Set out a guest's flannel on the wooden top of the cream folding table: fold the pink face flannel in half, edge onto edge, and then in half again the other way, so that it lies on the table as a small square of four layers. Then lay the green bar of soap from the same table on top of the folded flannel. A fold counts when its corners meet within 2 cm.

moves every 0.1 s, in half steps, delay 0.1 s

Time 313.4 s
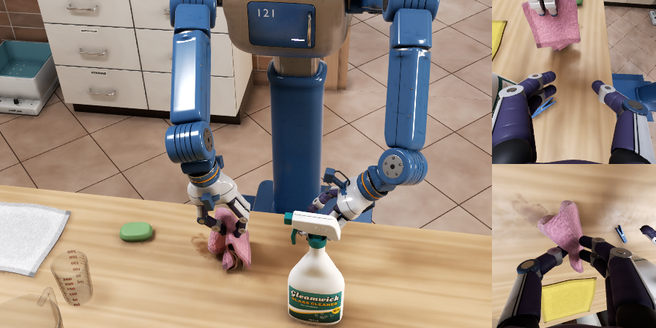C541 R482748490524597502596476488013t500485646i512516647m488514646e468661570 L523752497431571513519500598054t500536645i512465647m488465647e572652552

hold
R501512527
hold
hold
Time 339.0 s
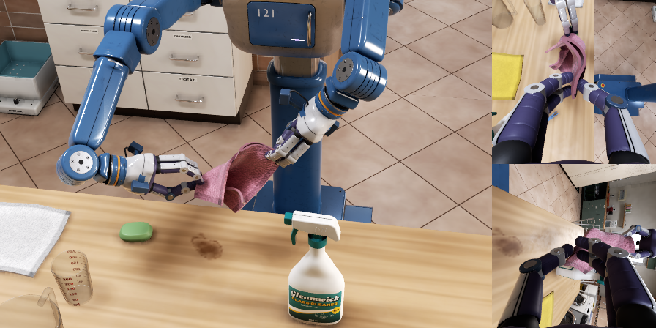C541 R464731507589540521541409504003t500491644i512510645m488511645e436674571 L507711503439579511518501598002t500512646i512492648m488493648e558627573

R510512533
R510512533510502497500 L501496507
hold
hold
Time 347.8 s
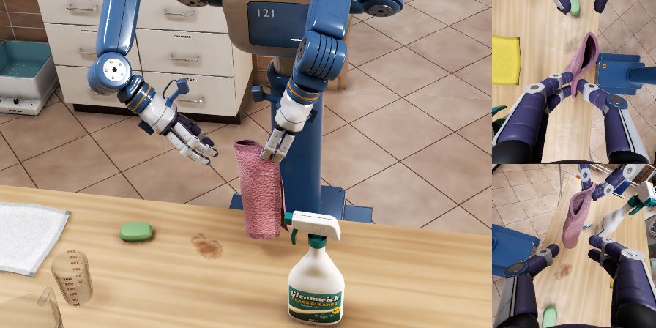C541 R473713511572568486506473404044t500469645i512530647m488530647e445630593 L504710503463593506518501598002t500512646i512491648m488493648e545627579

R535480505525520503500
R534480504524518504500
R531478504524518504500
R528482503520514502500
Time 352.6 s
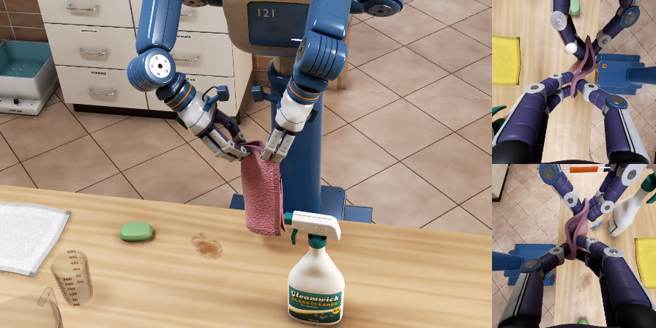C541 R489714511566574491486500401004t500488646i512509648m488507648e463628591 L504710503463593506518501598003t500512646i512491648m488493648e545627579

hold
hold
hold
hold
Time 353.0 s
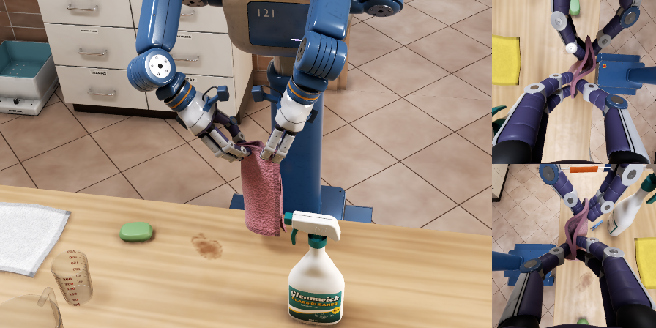C541 R489714511566574491486500401004t500488646i512509648m488507648e463628591 L504710503463593506518501598003t500512646i512491648m488493648e545627579

hold
hold
hold
hold
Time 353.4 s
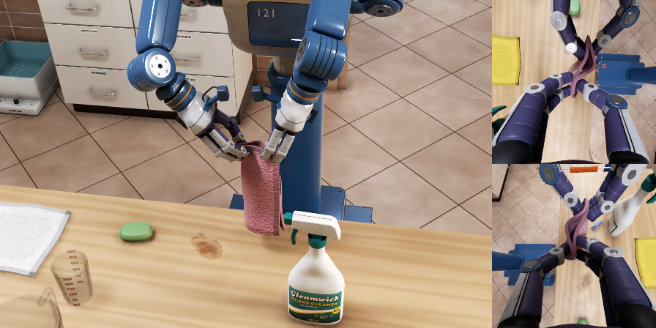C541 R489714511566574491486500401004t500488646i512509648m488507648e463628591 L504710503463593506518501598003t500512646i512491648m488493648e545627579

hold
hold
R497500505500502503500 L496504508501500504500
R491504507501502507500 L493510513502500509500
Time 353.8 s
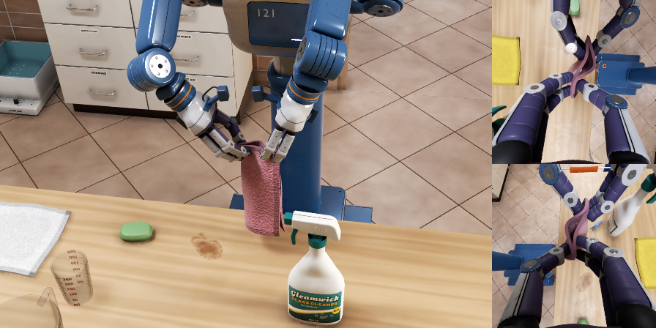C541 R489714511566575490486500401004t500488646i512509648m488507648e463628591 L504710503463593506518501598003t500512646i512491648m488493648e545627579

R486506508502502512500 L490516516502500512500
R486506508502502512500 L490516516502500512500
R486506508503502513500 L490516516502500512500
R486508508502502512500 L490516516502500512500
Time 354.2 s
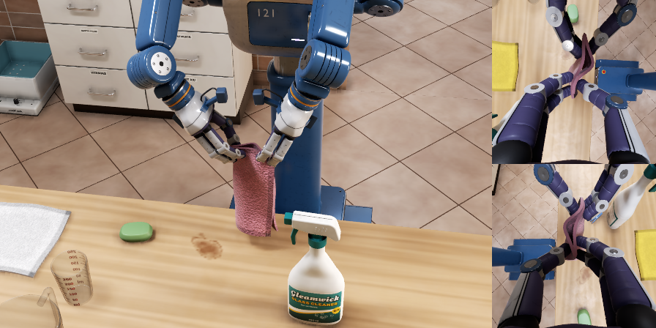C541 R485716512560579490484500401003t500488646i512509648m488507648e463628592 L502713505456590507518501598002t500512646i512491648m488493648e546627579

R486508508502502512500 L488516517501500514500
R486508508502502512500 L490516516503500513500
R488506507503502513500 L490516516502500512500
R488506507503502513500 L490516516502502512500
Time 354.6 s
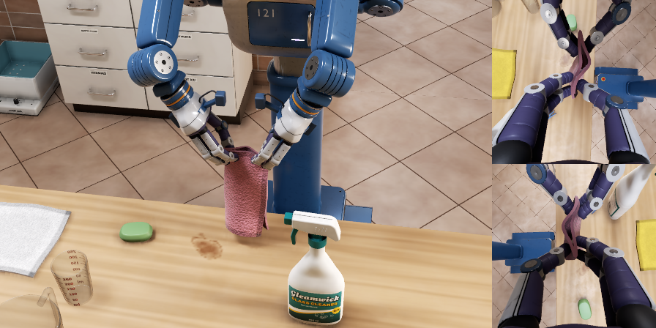C541 R482718512553584490482500402003t500488646i512509648m488507648e464627592 L499717507448585509518501598002t500512646i512491648m488493648e546628578

R488506507502502512500 L490514516502502512500
R491506507500502510500 L491512515503500510500
R495502507 L495506509501500507500
L498500507
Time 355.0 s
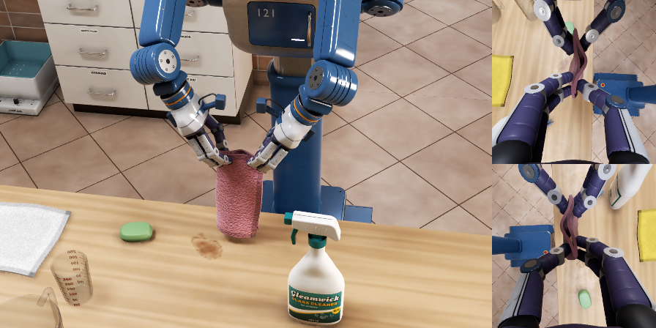C541 R479720513546588491481500402003t500488646i512509648m488507648e465627593 L497720509442581510518501598002t500512646i512491648m488493648e546629576

hold
hold
hold
hold
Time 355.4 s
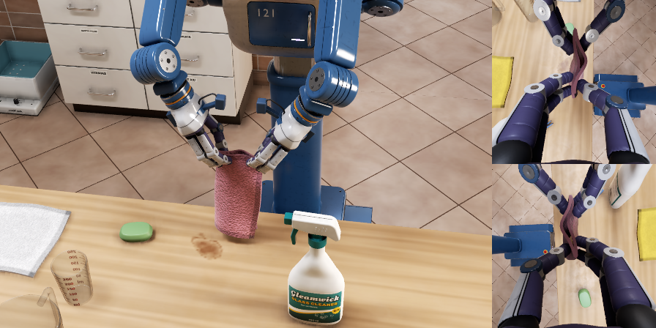C541 R479720513546588491481500402003t500488646i512509648m488507648e465627593 L497720509442581510518501598002t500512646i512491648m488493648e546629576

hold
hold
hold
hold
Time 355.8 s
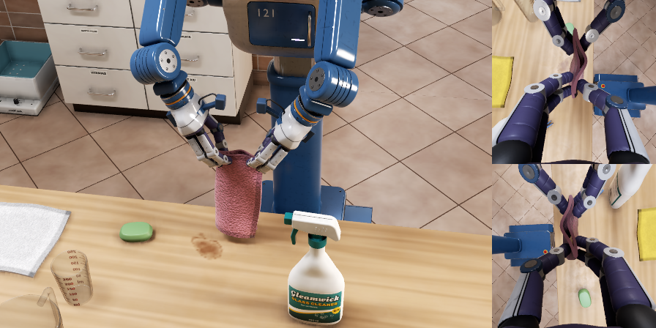C541 R479720513546588491481500402003t500488646i512509648m488507648e465627593 L497720509442581510518501598002t500512646i512491648m488493648e546629576

hold
hold
hold
hold
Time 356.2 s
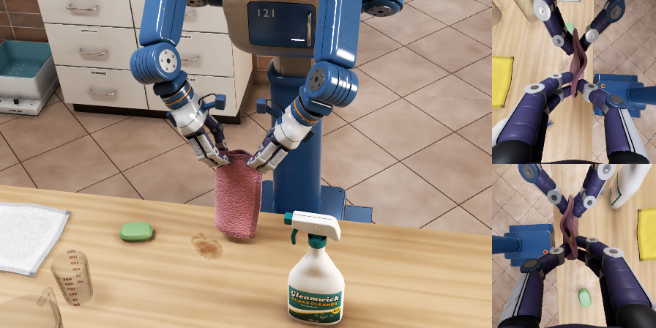C541 R479720513546588491481500402003t500488646i512509648m488507648e465627593 L497720509442581510518501598002t500512646i512491648m488493648e546629576

R501500502 L500500503
R498510488 L498510491
R496520475 L496520475
R493528462 L493526462
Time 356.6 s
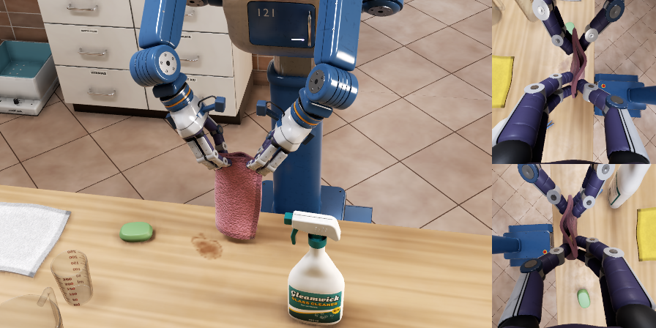C541 R479721511546588491481499402003t500488646i512509648m488507648e465628592 L497722508442581510518501598002t500512646i512491648m488493648e547630575

R491528456 L491528456
R491528456 L491526456500500500500
R492524458 L492524458
R493524459 L492524461
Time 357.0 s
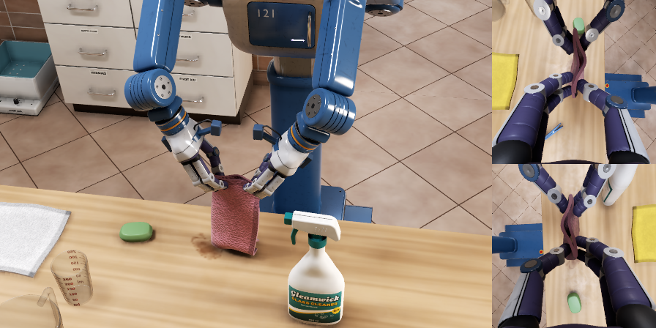C541 R477727501546588491481500402003t500488646i512509648m488507648e461636584 L495728497442581510518501598002t500512646i512491648m488493648e547638567

R493526459497500500500 L492526461498500501500
R493530462496500501500 L492530461496500501500
R493536465496500501500 L493534465494500502500
R495540471493500501500 L495538471492500503500
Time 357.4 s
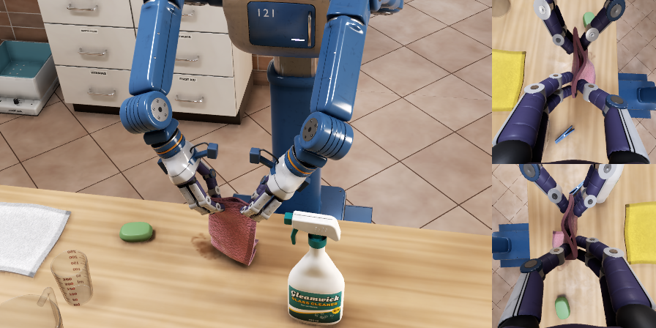C541 R475734492546588490481499402003t500488646i512509648m488507648e458646577 L493734488442581509519502598002t500512646i512491648m488493648e548648559

R495544478491500502500 L497542477492500503500
R495544481490502500500 L498546481491500502500
R495546481490502500500 L498546484491500502500
R496548482488500502500 L498548484488500502500
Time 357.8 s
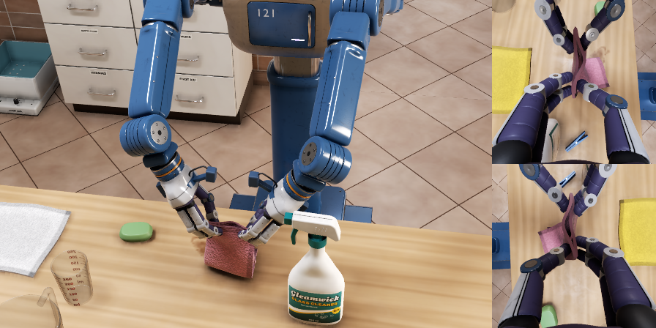C541 R473743485545588485481493402003t500488646i512509648m488507648e457655572 L492743481441581505519507598003t500512646i512491648m488493648e548659554

R496548485485500504500t500509497 L498550488485500504500
R498542491484500502500 L501544494485500504500
R500534500486500501500 L501536502487500503500
R502520506 L502520509
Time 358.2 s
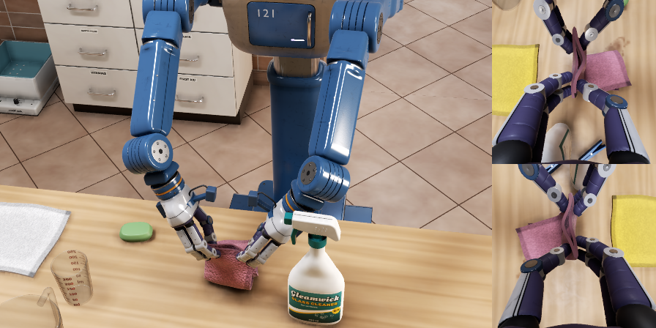C541 R472752479543587476481483403003t500488646i512509648m488508648e456662570 L491752475440580497518517597002t500511646i512491649m488493648e548666551

R502508512497500500500 L504510518498500501500
hold
hold
hold
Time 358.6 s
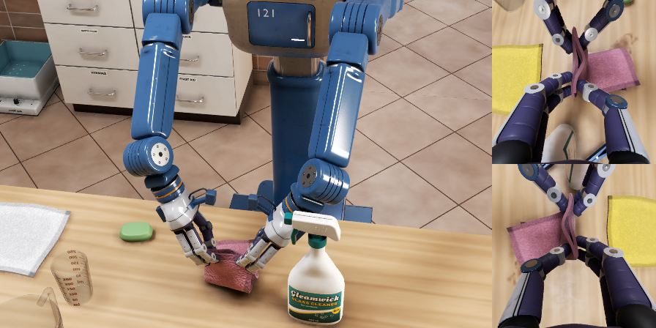C541 R472753477543586473481480404003t500489646i512509648m488508648e456663569 L491753474439579494518521596002t500511646i512491649m488493648e548667551

R503506520
hold
R502492522500500500500 L500494526500500500500
R496472524496500501500 L494476528496500501500
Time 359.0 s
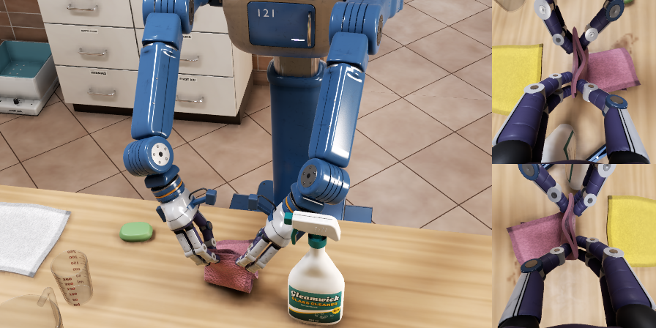C541 R472753477543586473481479404003t500489646i512509648m488508648e456663569 L491753473439579494518521596002t500511646i512491649m488493648e548667551

R493458526493500501500 L491458527494500502500
R494456528493498501500 L490452529494502502500
R496454524494498502500 L491452525494502502500
R496452518496500501500 L493452521
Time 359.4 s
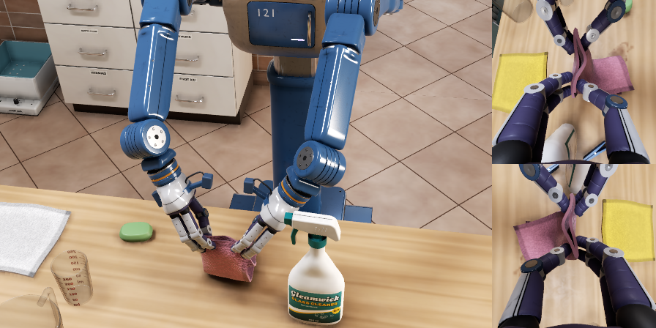C541 R470745480542585469482475405003t500489646i512509648m488508648e456654573 L488745476439578490518526595002t500511646i512491649m488493648e546659554

R499452511497500500500 L494452515497500502500
R499456508497500500500 L496454514
R499468508 L496466511
R502482509
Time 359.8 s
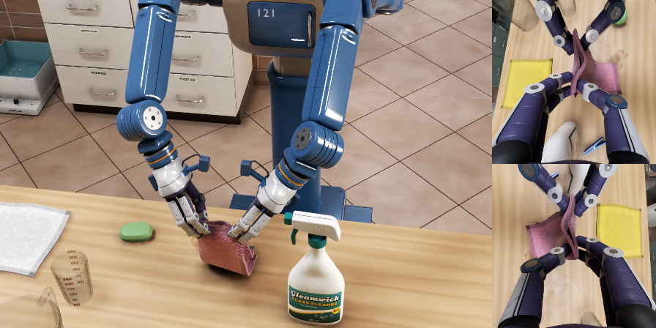C541 R469736481541585467481472406003t500489646i512509648m488508648e456647576 L487736478438578488517528594002t500511646i512491649m488493648e545652558

hold
hold
hold
R502498506
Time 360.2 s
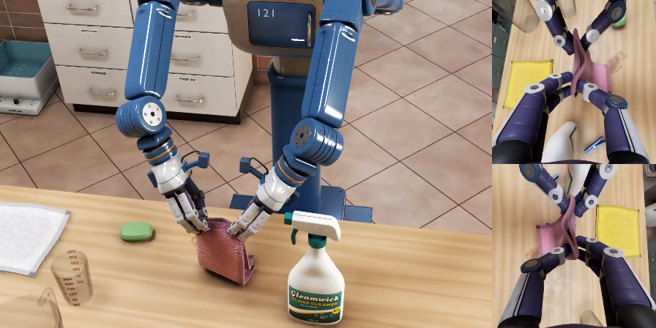C541 R469735481541585467481472406003t500489646i512509648m488508648e456646577 L487735477438578488517528594002t500511646i512491649m488493648e545651558

hold
L500496510
hold
hold
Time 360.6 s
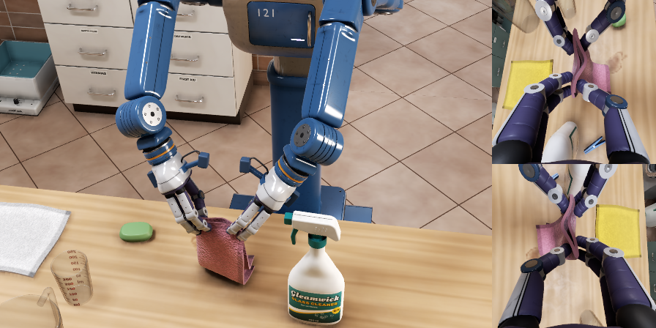C541 R469735482541585467481472406003t500489646i512509648m488508648e456646577 L487735478438578488517528594002t500511646i512491649m488493648e545651558

hold
hold
hold
R504478512504498499500 L502476516504502499500
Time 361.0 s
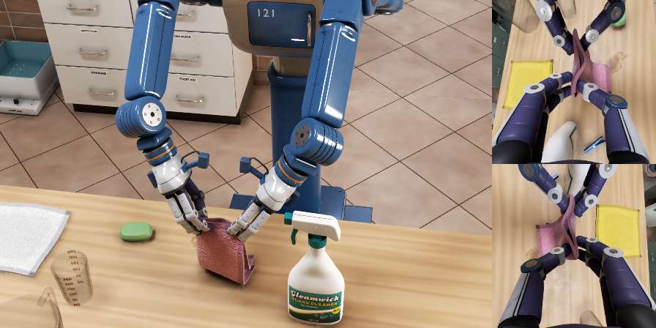C541 R469735481541585467481472406003t500489646i512509648m488508648e456646577 L487735478438578488517528594002t500511646i512491649m488493648e545651558

R508458517510498497500 L505458519509502498500
R509442521513500497500 L506442523512500498500
R510440525513500497500 L508442529514500499500
R512444534515500496500 L510442538517500499500
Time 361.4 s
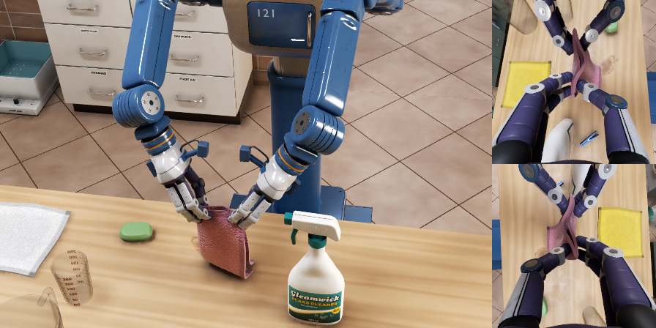C541 R470727484542587473481479404003t500489646i512509648m488508648e457644578 L488727480439579493518522596002t500511646i512491648m488493648e546648560

R515454544519500495500 L512454547520502497500
R518472558520500497500 L513472561520502497500
R519484569522498495500 L516484572520500497500
R520490576521498494500 L515492577520500497500
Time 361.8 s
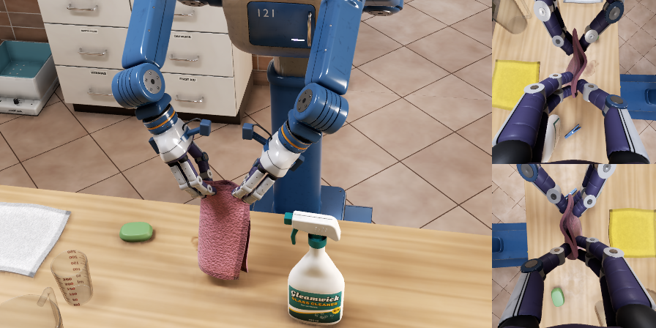C541 R473720493544588484481492402003t500488646i512509648m488508648e458639582 L491720489441581504518508598002t500512646i512491648m488493647e547641564

R518492575519500495500 L515492577520502497500
R518494575519500495500 L515494577520502497500
R520496573520500497500 L517496576520502497500
R519496572522500495500 L516496574520500497500
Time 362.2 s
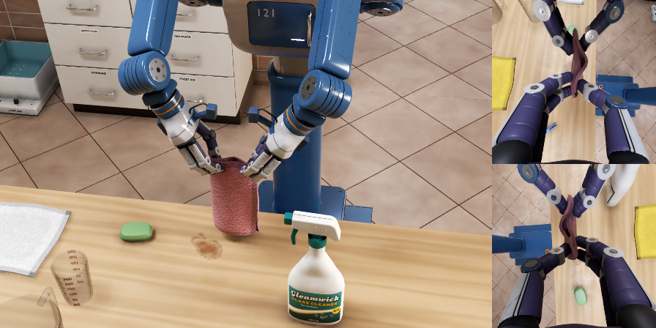C541 R476719508547588497480507402003t500488647i512509648m488508648e460632587 L494719504443581515518494598002t500512646i512491648m488493647e546634570

R519496572522498495500 L516496574523500497500
R517498573523498494500 L514498573525502496500
R518502570525500496500 L513502571525502496500
R515504567525500496500 L512504570525502496500
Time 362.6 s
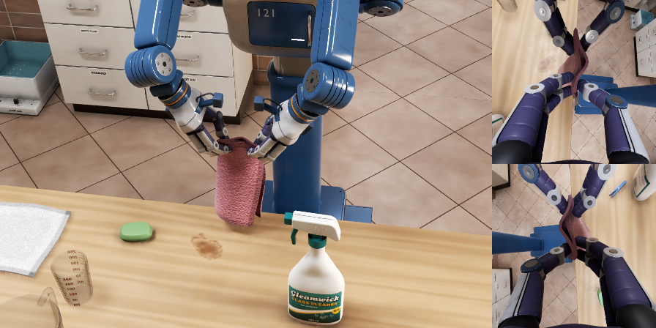C541 R480719522550586510481523404003t500488647i512508648m488508648e463628591 L498719519445579528518478596002t500512646i512491648m488494647e546630575

R515504567525500496500 L512504570525500496500
R516506569525498493500 L512506570525500496500
R515510567523498494500 L513510568525500496500
R513526551518500496500 L511526553519502498500
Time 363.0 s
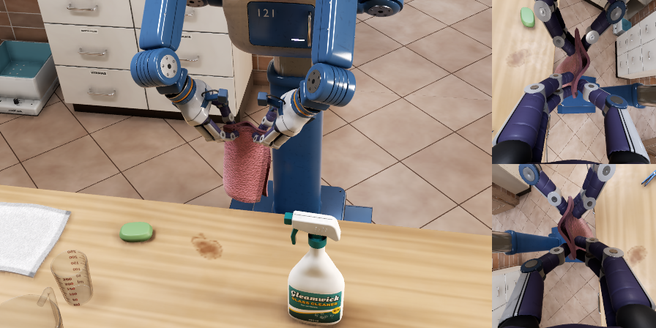C541 R483720536553581525482539410003t500488647i512508648m488508648e465627593 L500721532448575541516462591002t500512646i512492648m488494647e544628578

R509542534509500498500 L506542533
R506554518 L501554517
R502558506 L499558508
R500558503496500501500 L499558506497500500500
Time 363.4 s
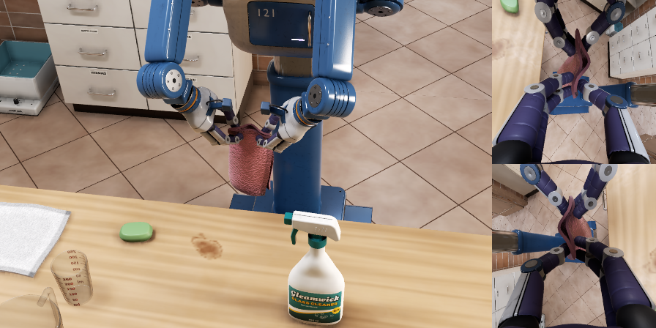C541 R484729542554579530483545412003t500488647i512508648m488507648e466629591 L501730538448572546517456588002t500512646i512492648m488494647e543631576

R501556504 L499556506496500501500
R502552506496500501500 L499550506496500501500
R504540505496500501500 L499540506496500501500
R502524503 L501524504
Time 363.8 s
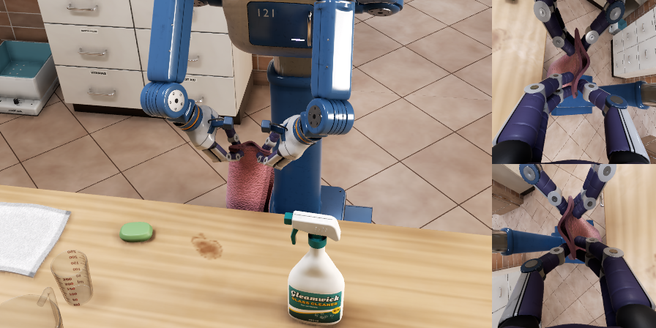C541 R484741541553580528483543411003t500488647i512508648m488507648e465634586 L501741538448573544517458589002t500512646i512492648m488494647e541636571

hold
R502498506 L499498506
hold
hold
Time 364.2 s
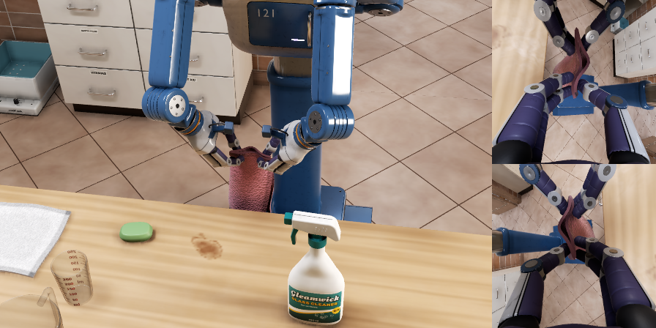C541 R484743541553580527482542411003t500488647i512508648m488507648e465635584 L502744538448574544517459590002t500512646i512492648m488494647e541638570

hold
L498496504
L497496502
hold
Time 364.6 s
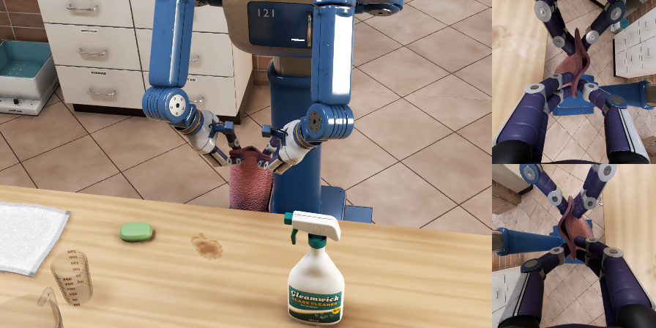C541 R484743541553580527482542411003t500488647i512508648m488507648e465635585 L501743538448574543517459590002t500512646i512492648m488494647e541638570

hold
hold
hold
hold
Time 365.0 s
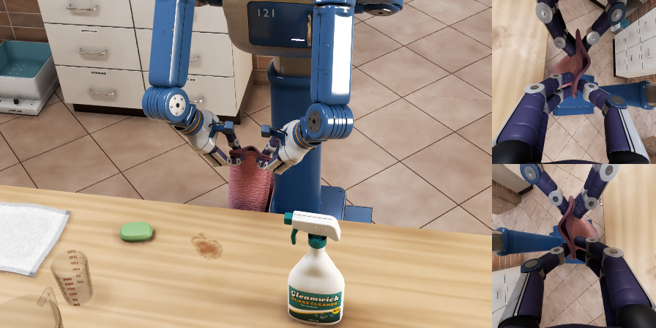C541 R484743541553580527482542411003t500488647i512508648m488507648e465635585 L501743538448574543517459590002t500512646i512492648m488494647e541638570

hold
hold
hold
hold
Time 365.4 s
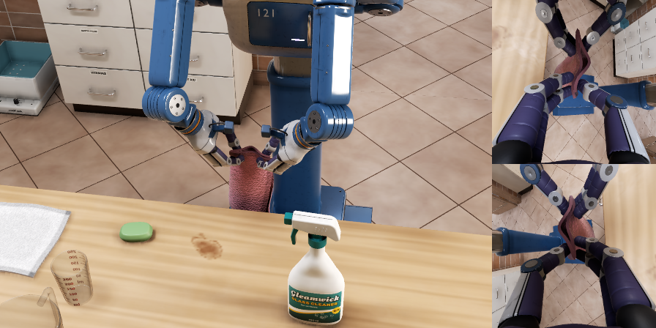C541 R484743541553580527482542411003t500488647i512508648m488507648e465635585 L501743538448574543517459590002t500512646i512492648m488494647e541638570

hold
hold
hold
hold
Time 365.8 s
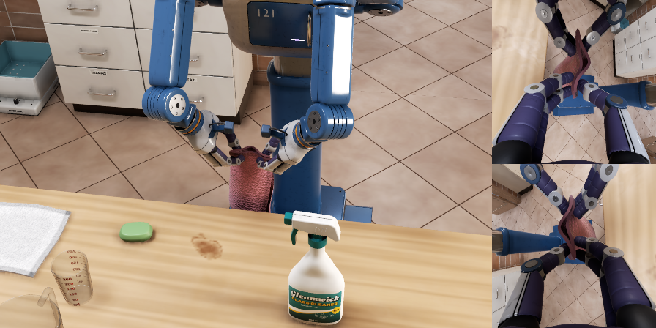C541 R484743541553580527482542411003t500488647i512508648m488507648e465635585 L501743538448574543517459590002t500512646i512492648m488494647e541638570

hold
hold
R498504488 L497502490498500501500
R494510474497500500500 L494508477
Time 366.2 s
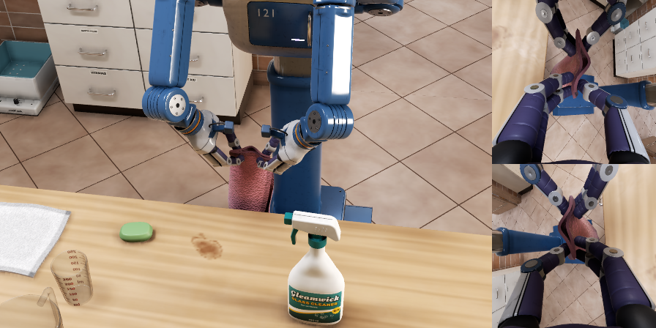C541 R484743541553580527482542411003t500488647i512508648m488507648e465635585 L501743538448574543517459590002t500512646i512492648m488494647e541638570

R493514462496500501500 L493512465496500501500
R492514461494500502500 L491514463496500501500
R492512461494500502500 L491512463494500502500
R493510462493500501500 L493510465493500501500
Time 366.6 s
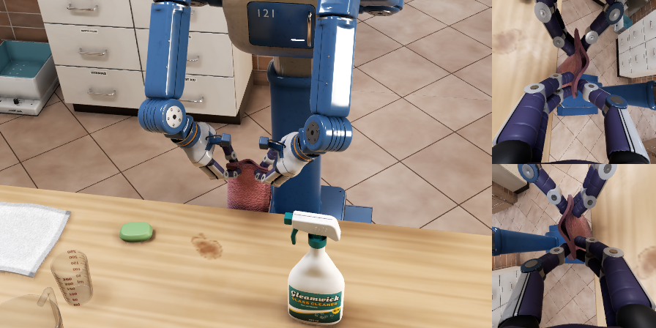C541 R482746533552581525482539410003t500488647i512508648m488508648e462640581 L500746530448574542517461591002t500512646i512492648m488494647e543642565

R493510462493500501500 L491510463493500501500
R493510462493500501500 L490510462493500501500
R492510461493500501500 L490510462492500503500
R492510461491500502500 L490506462492500503500
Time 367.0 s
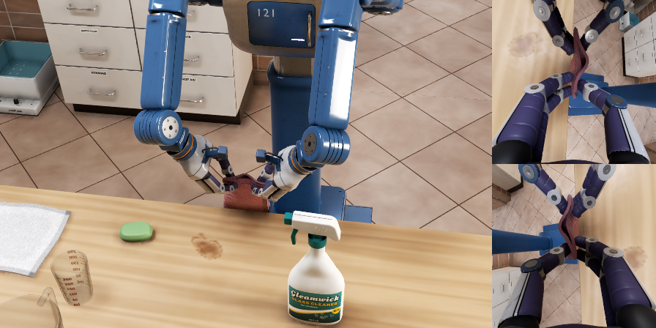C541 R480749524552583522482535408003t500488647i512508648m488508648e460645577 L498749521448576538517466592002t500512646i512492648m488494647e544647561

R492508461491500502500 L491506463491500502500
R493506462491500502500 L491506463491500502500
R493506465490500500500 L491506463490500503500
R493508462488502502500 L491506463490500503500
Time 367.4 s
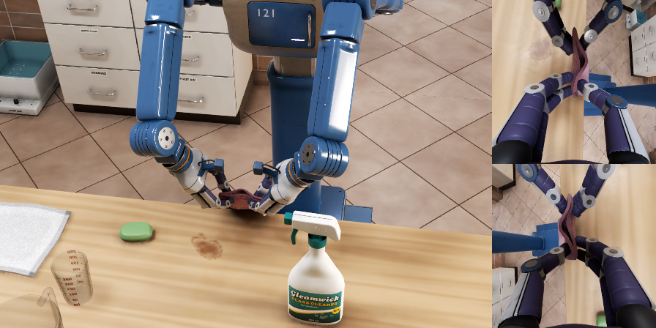C541 R478751515551584517482530406003t500488647i512508648m488508648e458651574 L496751512447577534518471594002t500512646i512491648m488494647e545652558

R493508465491502502500 L491506466491500502500
R495506471493500501500 L492504471493500501500
R497502487 L496502485496500501500
R500498500
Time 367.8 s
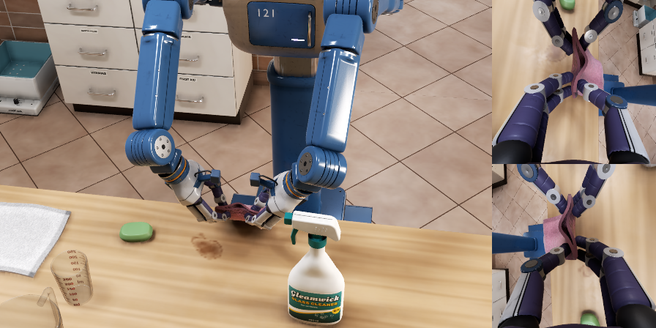C541 R476753507550585513482525405003t500488647i512508648m488508648e456656572 L494753504446579530518476595002t500512646i512491648m488494647e545658555

R502496506
R502496506498500501500
hold
hold
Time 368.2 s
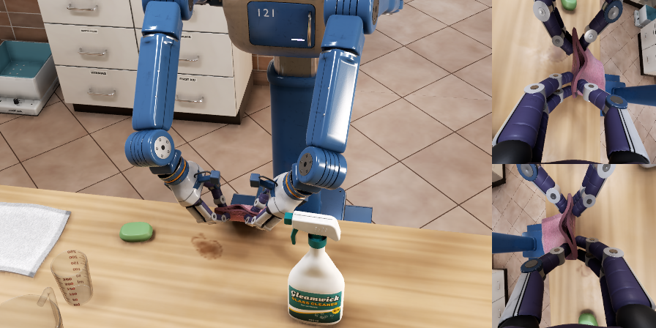C541 R476753507550586512482524405003t500488647i512508648m488508648e456656572 L494753504446579530518476596002t500512646i512491648m488494647e545658555

hold
hold
L501496507
hold
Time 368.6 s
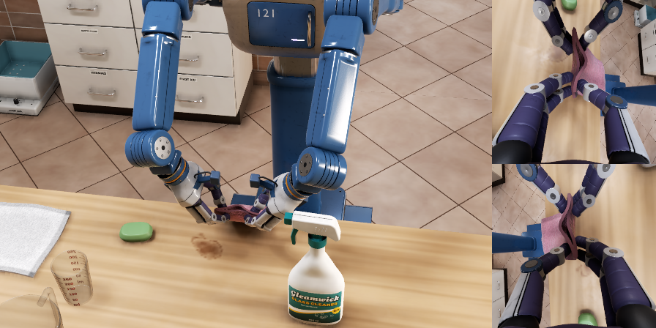C541 R476753507550586512481524405003t500488647i512508648m488508648e456656572 L494753503446579530518476595002t500512646i512491648m488494647e545658555

hold
R501498504 L501498504
R500498503497500500500 L500498503498500501500
R497498492493500501500 L497498492494500502500
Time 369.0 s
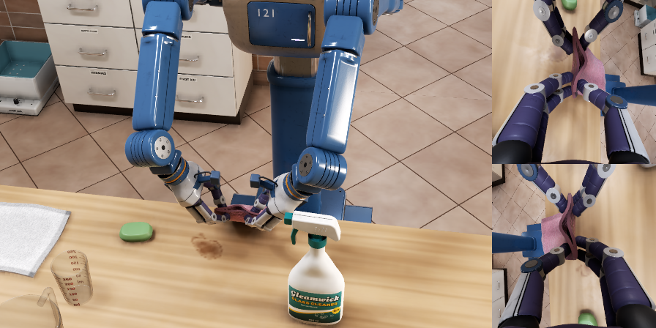C541 R476753507550586512481524405003t500488647i512508648m488508648e456656572 L494753503446579530518476596002t500512646i512491648m488494647e546658554

R495496481488500502500 L492496481488500504500
R493498472484500502500 L490498472484500505500
R492498468481500502500 L491498469481500505500
R494500469481500502500 L491498469481500505500
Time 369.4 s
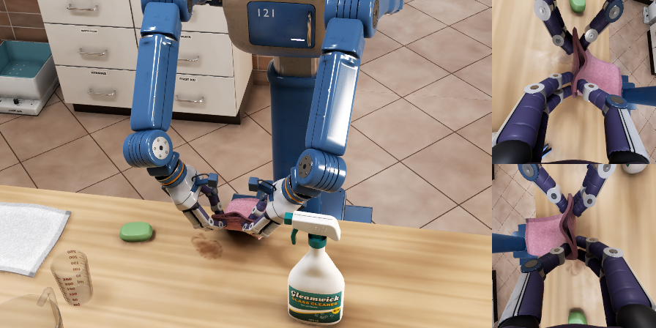C541 R474753501549587505481516403003t500488647i512508648m488508648e456657571 L493753498444580523518485597002t500512646i512491648m488494647e546660554

R492498471481500502500 L492498471482500504500
R493498472482500504500 L493500475482500504500
R493498475481500505500 L491500476482500504500
R493498475480500503500 L491498476481500505500
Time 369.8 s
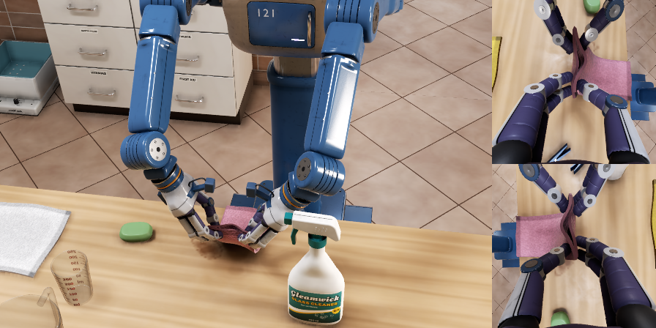C541 R472754493547588494481503402003t500488647i512509648m488508648e455658571 L491754490443581513518497598002t500512646i512491648m488494647e546662553

R493498475481500502500 L493498478481500505500
R494498477481500502500 L494498479481500505500
R494496477480500503500 L494498479481500505500
R494494479481500505500 L492496481482500504500
